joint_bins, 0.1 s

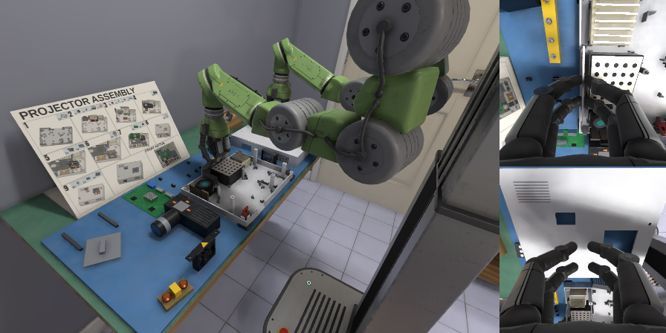R joints 9 -25 89 48 123 144 -68, 472 -258 129, 1 0 -100, -100 -4 -1, 14, tips 18 -15 146, 18 15 146, -18 16 146, -18 -15 146. L joints -16 -7 78 29 43 -123 59, 524 65 74, 1 -1 -100, -100 0 -1, 0, tips 19 7 146, 18 -7 147, -18 -6 146, -18 7 146. Torso joints 692. Base. Camera 50 623 506, 43 -73 -53, -84 -55 6

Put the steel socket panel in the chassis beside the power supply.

128 128 128 128 128 128 128 29 128 128 128 128 128 128 128 128 128 128 128 128 127 126 128 130 126 130 127 0 128 128 128 128 128 128 128 128 128 128 128 128 128 128 128 128
